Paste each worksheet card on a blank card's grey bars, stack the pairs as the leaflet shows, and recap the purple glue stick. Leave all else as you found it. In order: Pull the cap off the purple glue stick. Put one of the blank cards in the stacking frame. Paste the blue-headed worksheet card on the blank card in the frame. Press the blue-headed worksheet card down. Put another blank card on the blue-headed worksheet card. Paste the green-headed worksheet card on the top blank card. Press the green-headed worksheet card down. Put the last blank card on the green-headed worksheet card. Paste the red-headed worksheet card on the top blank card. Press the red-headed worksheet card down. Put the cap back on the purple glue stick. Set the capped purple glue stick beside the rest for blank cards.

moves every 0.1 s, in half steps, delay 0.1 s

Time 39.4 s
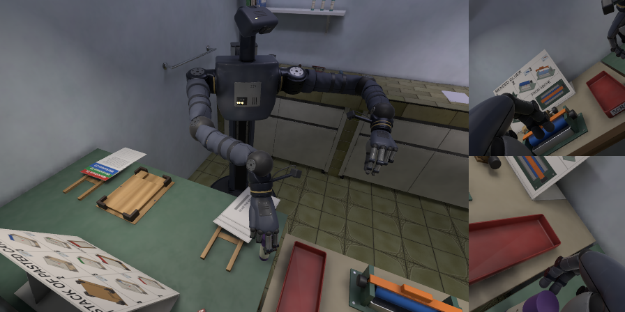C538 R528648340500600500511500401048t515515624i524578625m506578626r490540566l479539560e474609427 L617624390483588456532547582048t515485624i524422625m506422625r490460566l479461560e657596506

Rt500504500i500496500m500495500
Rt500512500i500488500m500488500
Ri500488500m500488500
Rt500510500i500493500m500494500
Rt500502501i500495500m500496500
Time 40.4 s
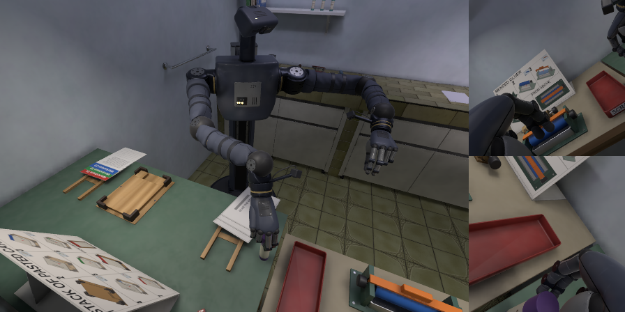C538 R528648340500600500511500401024t515527624i523566625m506565625r490540563l479539557e474608427 L617624390483588456532547582048t515485624i524422625m506422625r490460566l479461560e657596506

R499452502t502523493i498487497l501501498 L489498501510496514500
R499430504501500496500t502522493i498488497r500500497l501501498 L485498501514496522500
R499418508503500492500t501520494i498489497m500489496r500500497l500500498 L480500502516494527500
R500428519506504483500t501516496i499491498m501492497l500500498 L478500501519494530500
R498450531509508473500t500513497i499493498m501493498r500501497l500500498 L478500501521494530500
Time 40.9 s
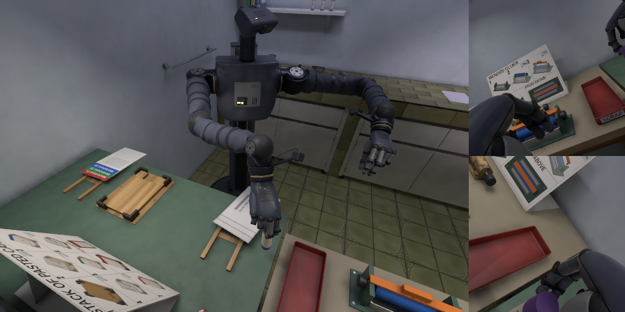C538 R528632342504600501511501401024t515527624i524566626m505565625r490540559l479540554e473603426 L612624390469589466521542589048t515485624i524422625m506422625r490460566l479461560e656596504

R496476537513510468500l500501498 L478500501521494530500
R495490539513510467500 L477500501521492530500
R497498541514510465500 L478502501521492530500
R499500542514510465500t501513497i499494499r500501499l500501499 L478502501521494530500
R499500540516510465500e460542512 L478502501521494530500
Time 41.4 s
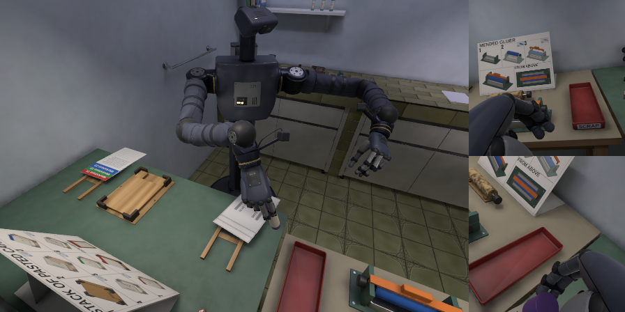C538 R529627352535593510503509400025t514525624i524565625m507565626r490541557l478541552e462610426 L606624391446582481505526596048t515485624i524422625m506422625r490460566l479461560e656598501

R499500540516510465500 L478502501521492530500
R499500540514510465500i499494498m499494497r499501499 L478502503521492530500
R499500542514510465500t501512497 L478502503521492532500
R499500542513510467500i499495498 L478502503521494532500
R501500540513510467500t502514497i499494498m500494498r500501500 L478504503521494530500
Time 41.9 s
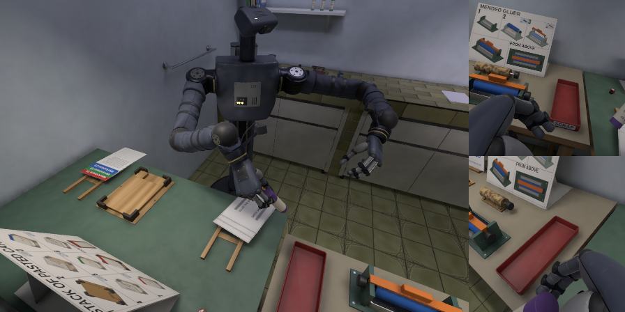C538 R530626363564575516498522402025t515525624i524566625m506565625r490542556l478542551e452623431 L599624392425565491493506600048t515485624i524422625m506422625r490460566l479461560e655599498

R501500540514510465500t502517496i499492498m500493498 L478504503519492530500
R500502542514510465500t502519495i499491498m500491497 L478504503519492530500
R500502542512510464500 L476504502521494530500
R500502542512510464500t501518495 L476502502521494530500
R503502541514510465500t501516495m500492497 L476504502521492532500
